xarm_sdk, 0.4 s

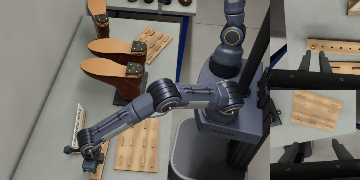R 441 -322 293, 0 1 -100, 1 -100 -1, 82. L 517 536 80, 0 -1 -100, 13 -99 1, 20. Base. Camera 211 971 1189, 18 -61 -77, -96 -27 -1
right.set_servo_cartesian([441.2, -321.8, 292.9, -179.7, -0.2, 0.3])
right.set_gripper_position(634)
left.set_servo_cartesian([516.6, 536.4, 79.7, 179.6, 0.1, 7.2])
left.set_gripper_position(154)
base.move(0.0, 0.0, 0.0)

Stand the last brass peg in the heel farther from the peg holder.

right.set_servo_cartesian([441.3, -321.8, 292.9, -179.6, -0.1, 0.4])
left.set_servo_cartesian([517.2, 544.2, 64.4, 179.9, -0.1, 7.2])
base.move(0.1, -0.1, 0.0)
